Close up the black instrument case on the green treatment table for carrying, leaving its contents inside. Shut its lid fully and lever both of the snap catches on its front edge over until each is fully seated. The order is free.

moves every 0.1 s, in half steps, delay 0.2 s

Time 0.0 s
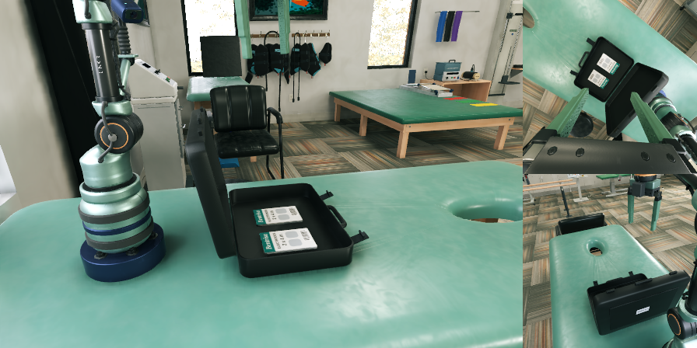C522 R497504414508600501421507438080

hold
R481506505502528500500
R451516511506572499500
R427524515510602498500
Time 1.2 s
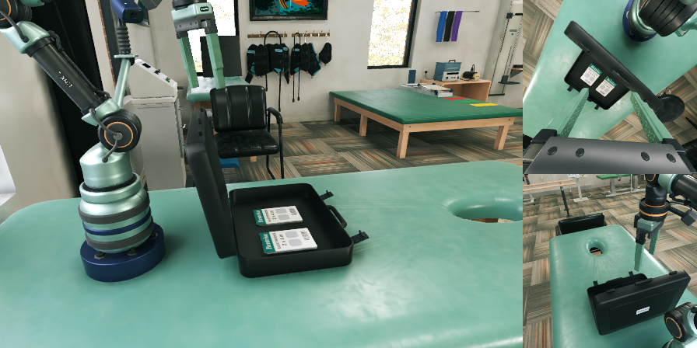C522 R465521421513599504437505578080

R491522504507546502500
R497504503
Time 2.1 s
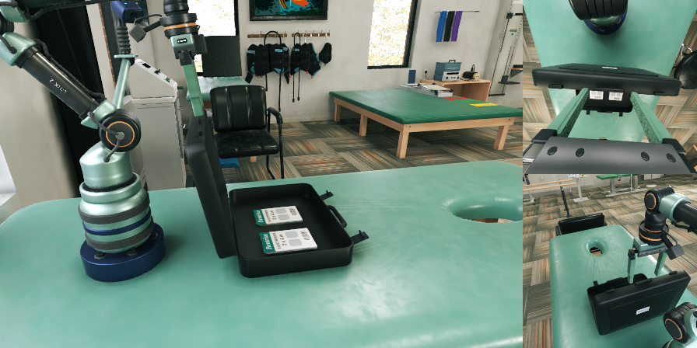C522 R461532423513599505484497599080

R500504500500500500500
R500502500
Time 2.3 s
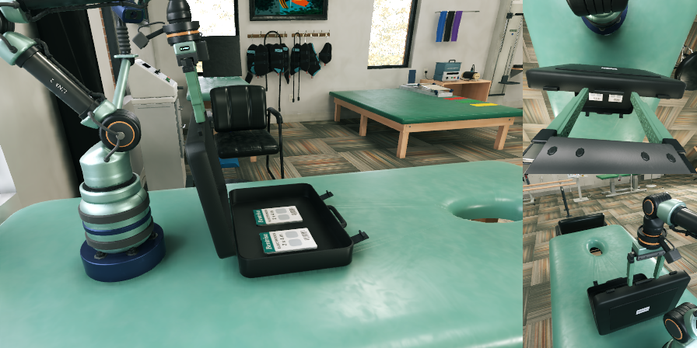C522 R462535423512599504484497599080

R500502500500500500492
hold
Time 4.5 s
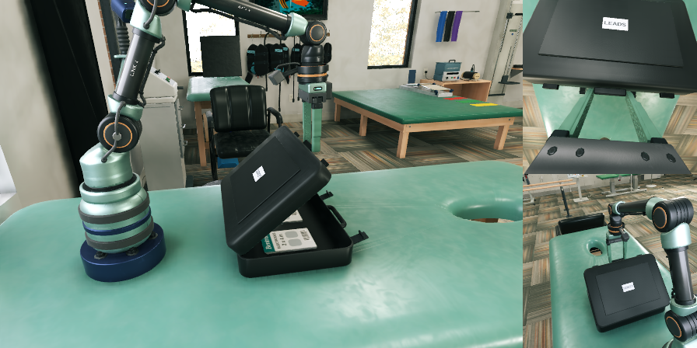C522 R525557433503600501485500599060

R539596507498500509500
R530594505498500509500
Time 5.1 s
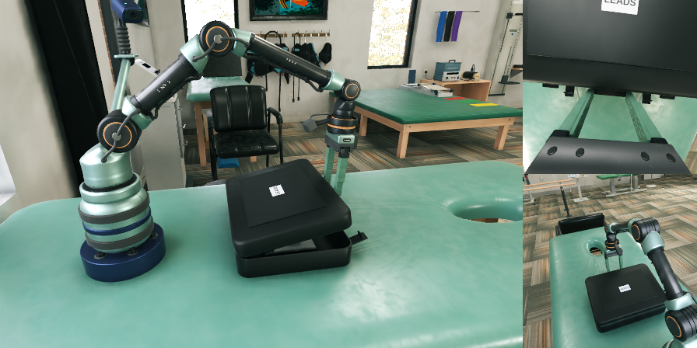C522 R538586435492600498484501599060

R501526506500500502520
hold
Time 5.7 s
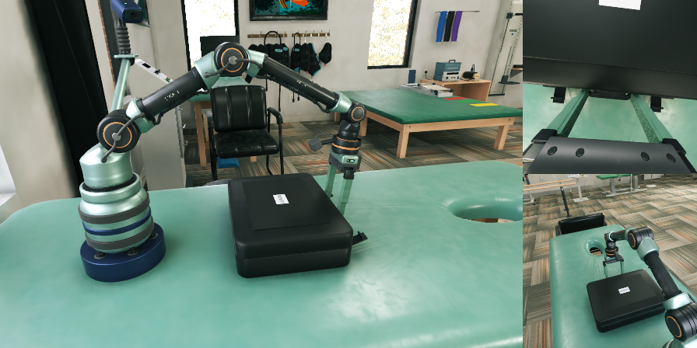C522 R539597435488599497484501599080

hold
R527494524501502496500
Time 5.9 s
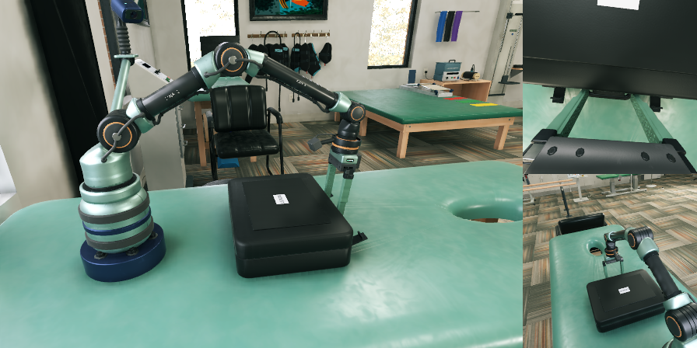C522 R539597435488599497484501599080

R550490549500502494500
R550496574500500494500
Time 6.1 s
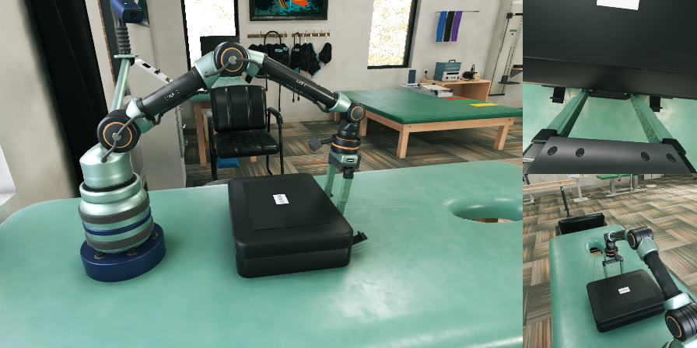C522 R540596436488599497484501599080

R539508587502496491460
R523526591502496491460
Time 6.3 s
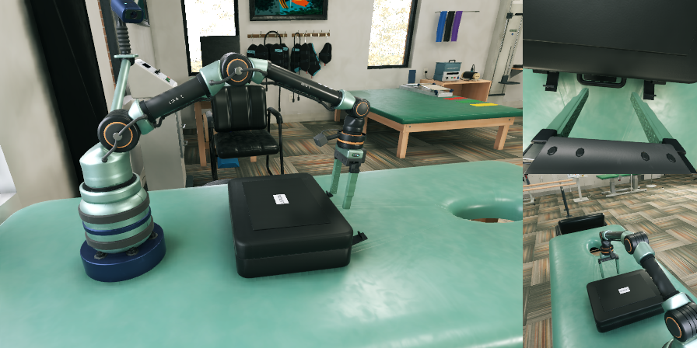C522 R546595442491600497485501599080

R511542584502498491460
R503548561504500491460
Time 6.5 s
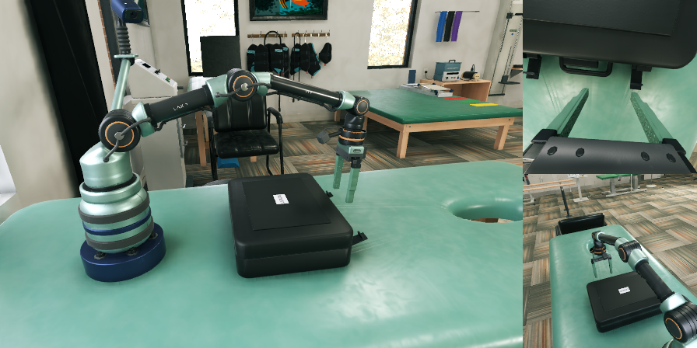C522 R549597453494600498483501599072

R499546537504504491460
R498528515
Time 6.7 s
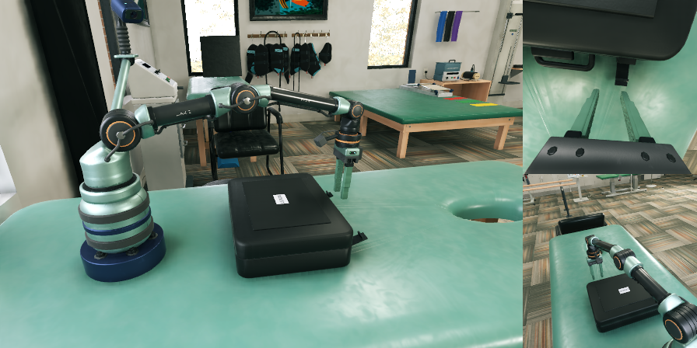C522 R550602461497600499483501599026

R499510504
hold
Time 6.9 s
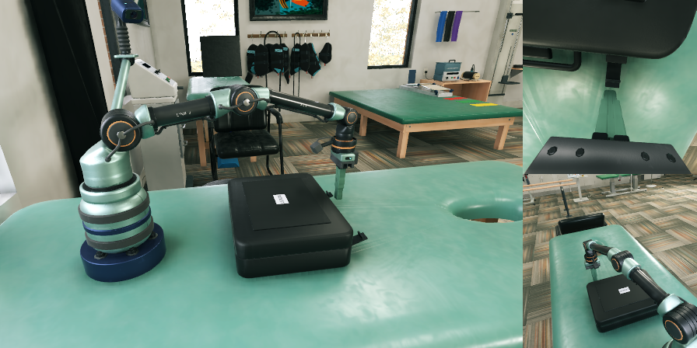C522 R549606464499600500485500599000

hold
R491494496500502500500
R482484494
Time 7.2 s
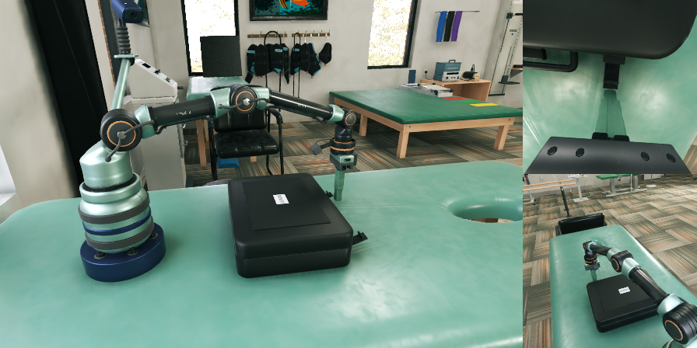C522 R549607464500600500485500599000

R481474497
R483468498
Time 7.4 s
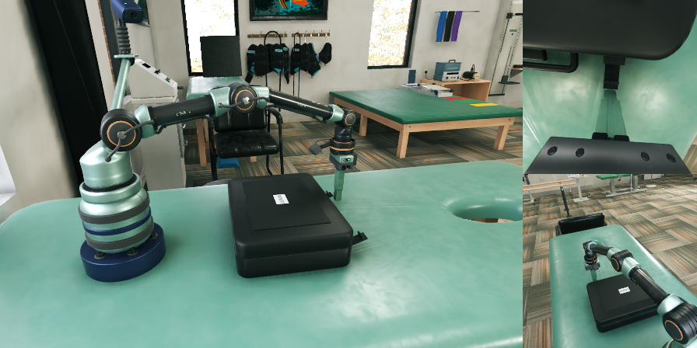C522 R549606464500600500485500599000

R481468497
R476470496
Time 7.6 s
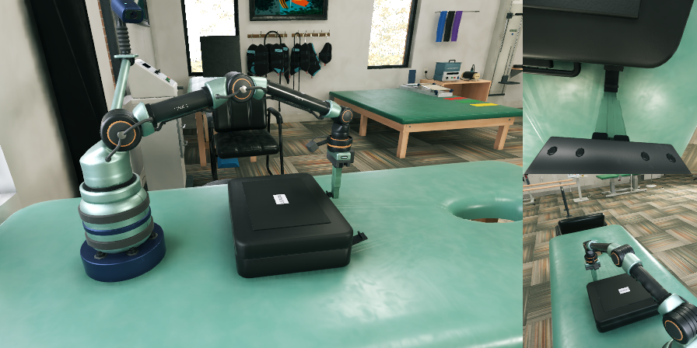C522 R547604464500600500486500599000

R472476495
R470482495
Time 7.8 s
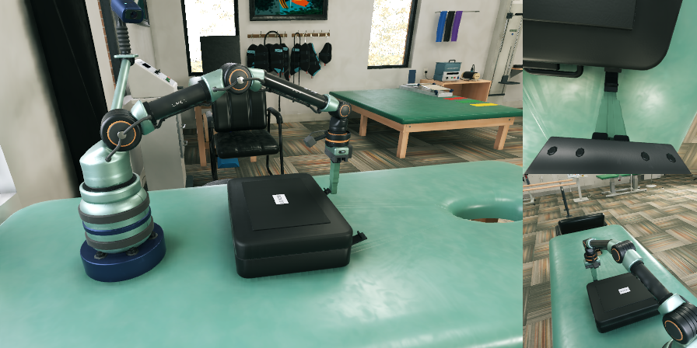C522 R545600463500600500486500599000

R470488495
R477492498
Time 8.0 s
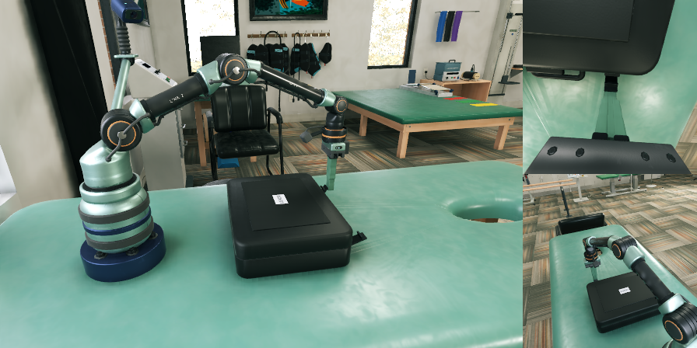C522 R542597463500600500486500599000

R489496499
hold
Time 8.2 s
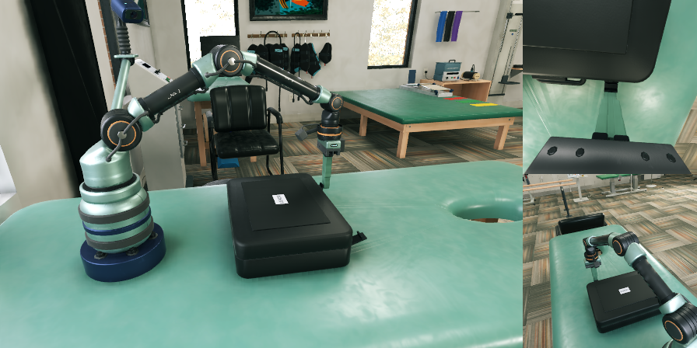C522 R539596462500600500486500599000

R500500500500502500500
hold
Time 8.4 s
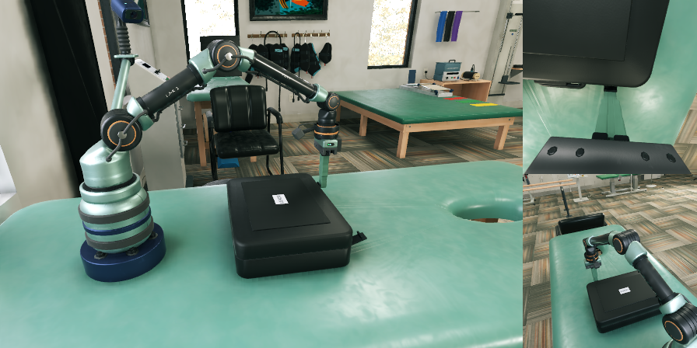C522 R537595462500600500486500599000

hold
R526494475500498500500
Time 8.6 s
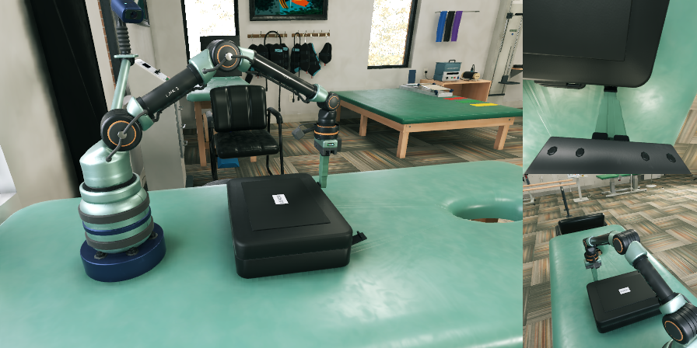C522 R537595462500600500486500599000

R551490450500498502500
R556494428499500502500
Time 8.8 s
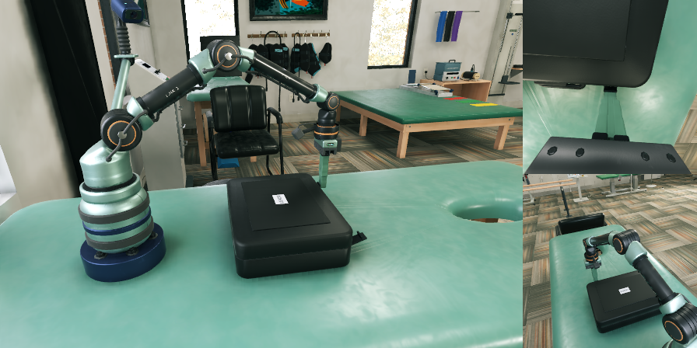C522 R537595462500600500486500599000

R550498413499502502500
R542504407500502502500
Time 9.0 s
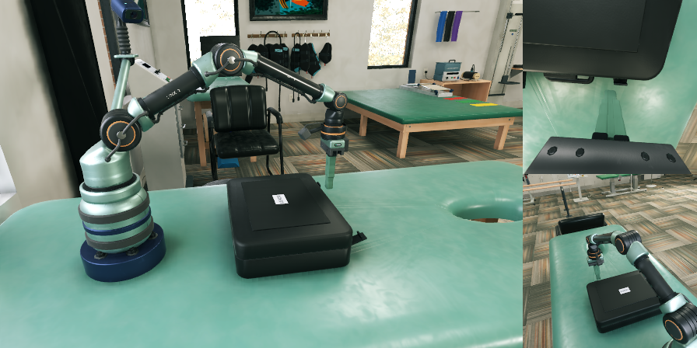C522 R543594457499600500486500599000

R535508402500502502500
R530514401500504502500
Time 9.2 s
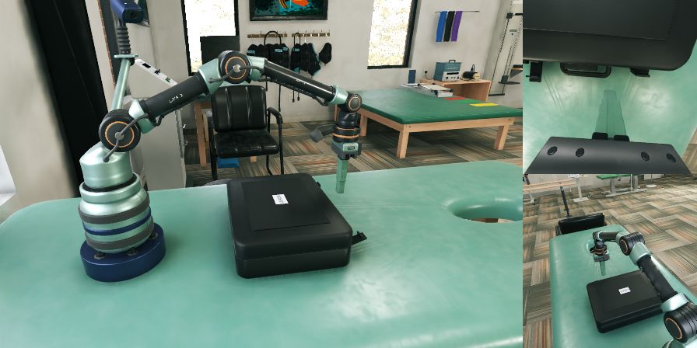C522 R548594448498600499486500599000

R526522402
R520532408500502502500
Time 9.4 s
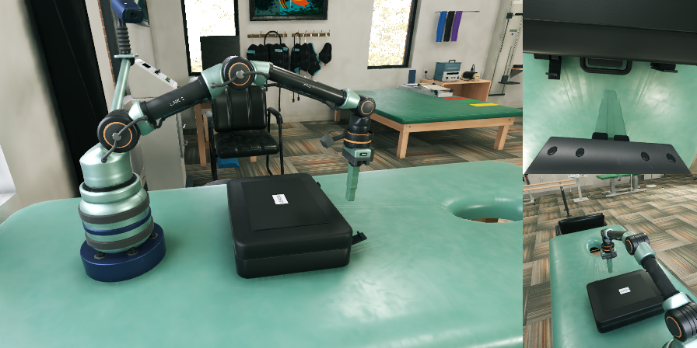C522 R552595437497600499487500599000

R516538411500500502500
R509540432500496502500
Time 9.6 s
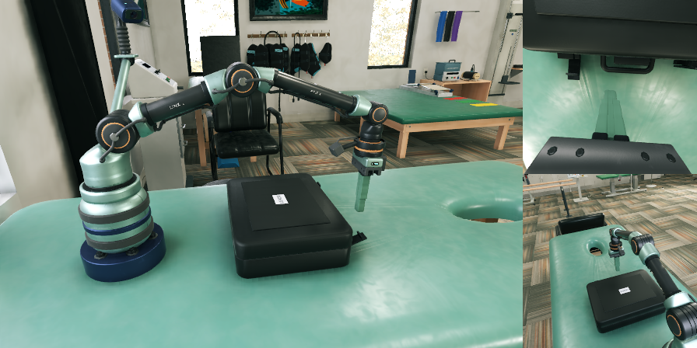C522 R555597426497600499488500599000

R503538456500492502500
R501524479
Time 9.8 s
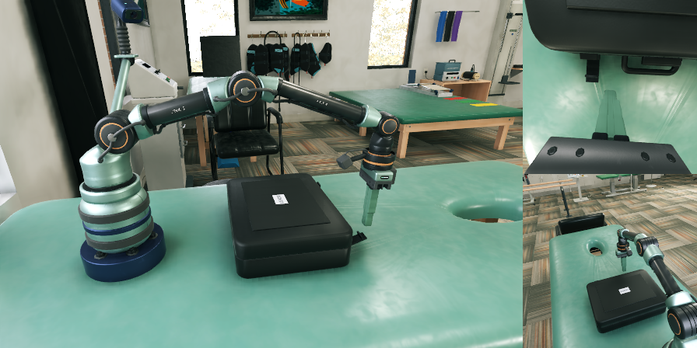C522 R557601416496600500488500599000

hold
hold
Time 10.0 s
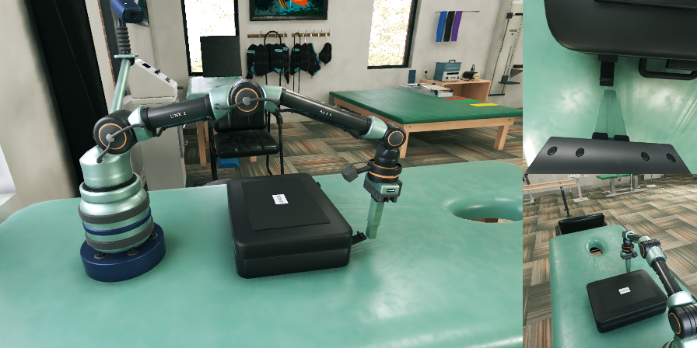C522 R557605411495600500486499599000

R500500500
hold
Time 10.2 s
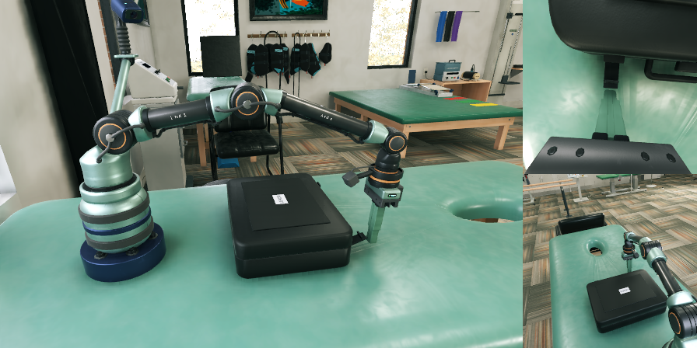C522 R557606410495600500485499599000

R491494498500498500500
R483486496
R480474495
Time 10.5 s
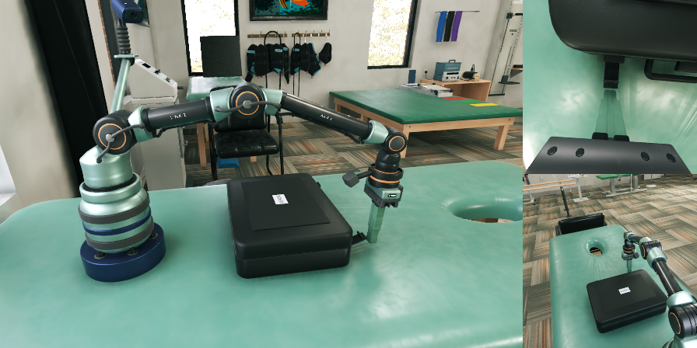C522 R557606410495600500485499599000

R483468496
R481468497
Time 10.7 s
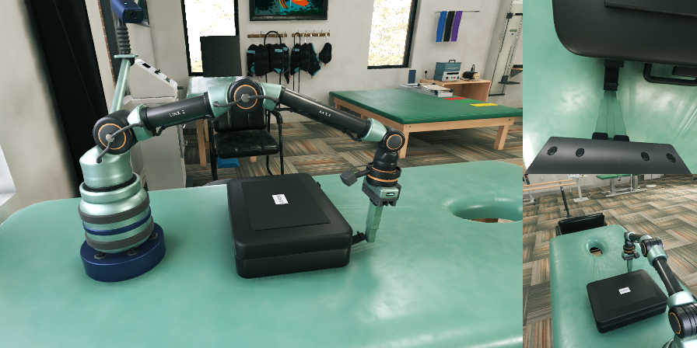C522 R555605409495600500484499599000

R477470498
R472476497
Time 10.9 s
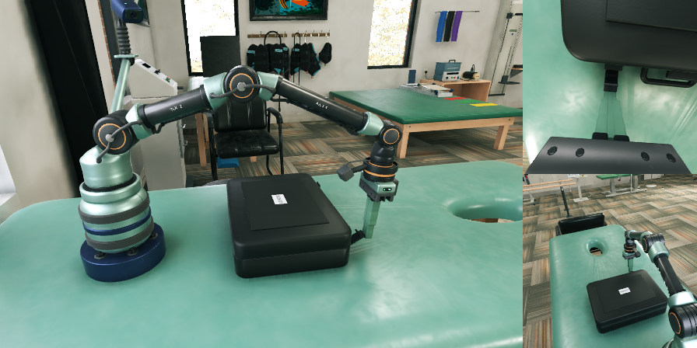C522 R553601409495600500484499599000

R470482495
R472488495
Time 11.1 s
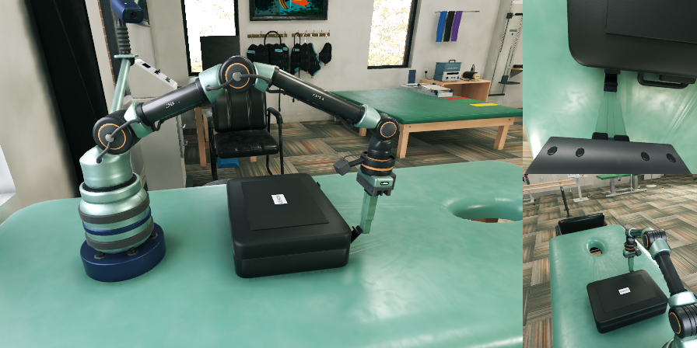C522 R551598409495600500484499599000

R479492497
R489496499
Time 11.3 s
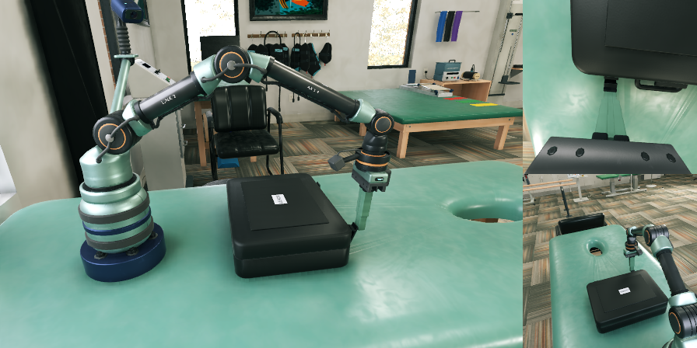C522 R548596408495600500484499599000

hold
hold
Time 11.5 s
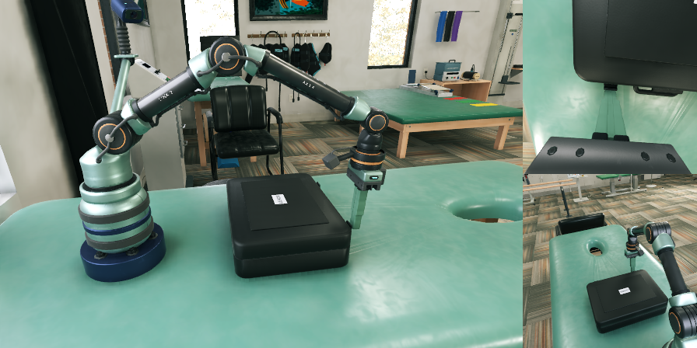C522 R545595408495600500484499599000

R519478503499500490500
R536452505501500479540
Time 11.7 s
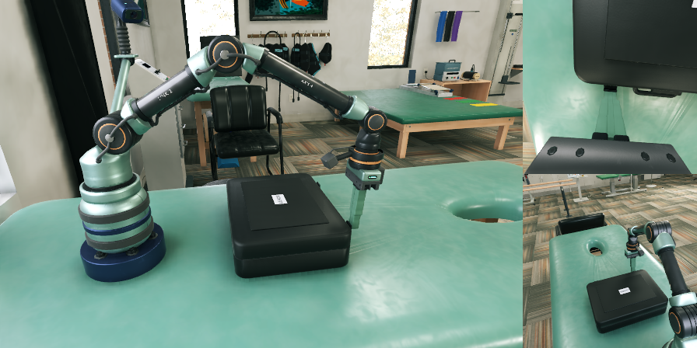C522 R545595408495600500484499599000

R534430506500498475540
R523416502500498477540
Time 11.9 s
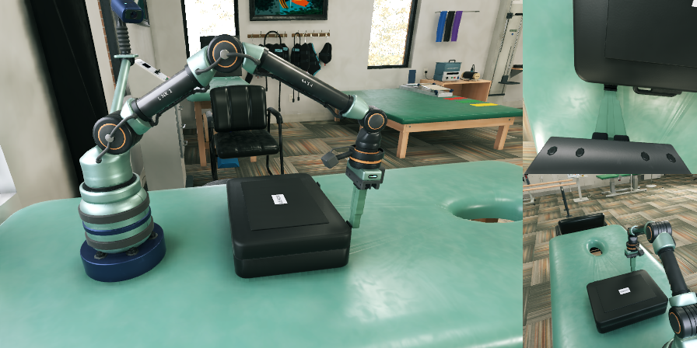C522 R546593408498600500484500599000

R513410501500500477540
R504410499500500475540
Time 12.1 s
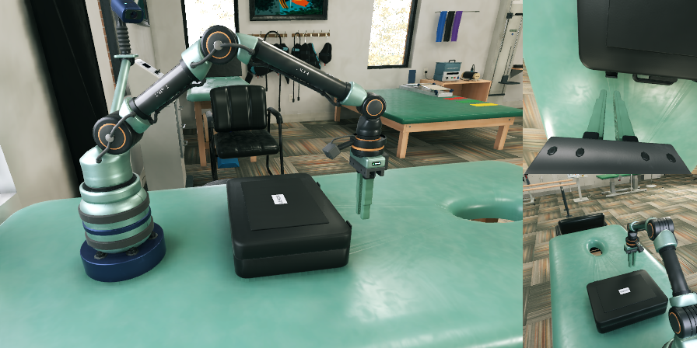C522 R550586408507600500484501599028

R500420498500500475500
R498434499500500477500
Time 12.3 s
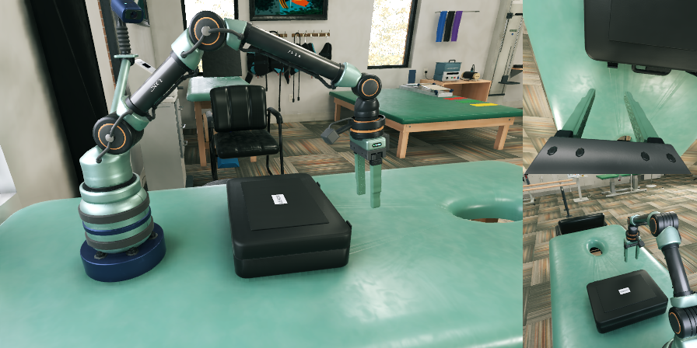C522 R552576409516599500484502599067

R498462500500500485500
hold
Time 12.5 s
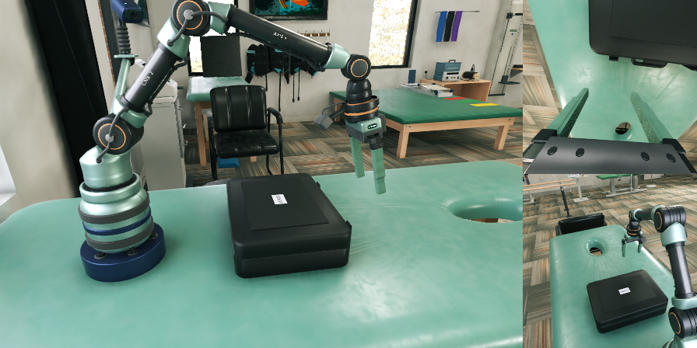C522 R552567408525597501484504599080

R500500500
hold
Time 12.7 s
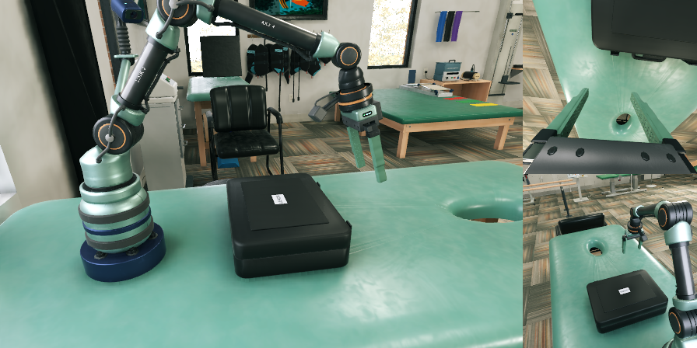C522 R551562408531595501484505599080

hold
hold
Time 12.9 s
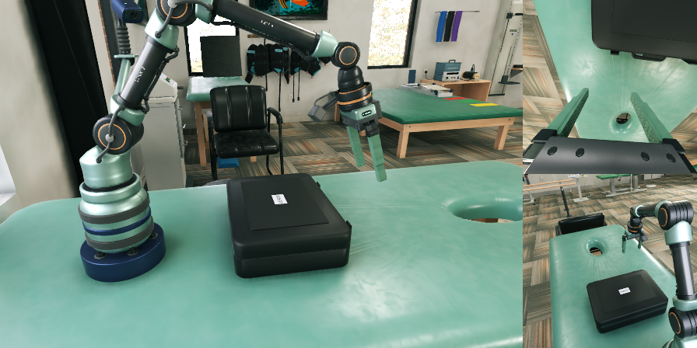C522 R551562408531595501484505599080

hold
hold
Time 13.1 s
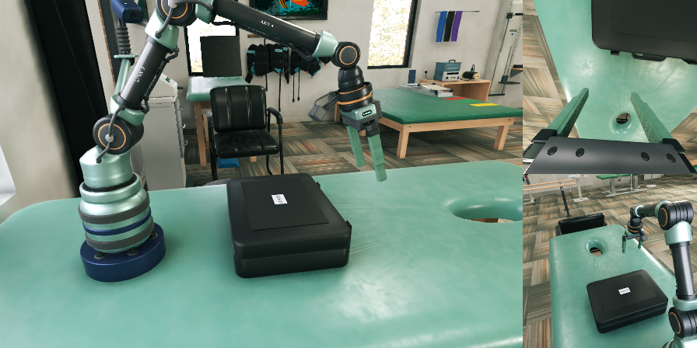C522 R551562408531595501484505599080

hold
hold
